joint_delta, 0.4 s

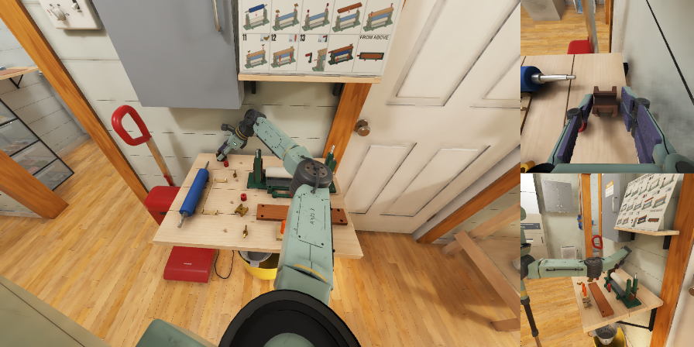R joints 2 85 -82 54 -64 69 -58, 796 442 35, -16 65 -75, 97 25 0, 45. Torso joints 606. Base. Head 21 43. Camera 233 30 540, 68 26 -69, 36 -93 0

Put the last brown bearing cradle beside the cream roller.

R500500500500500500500480 B500500500 E499499
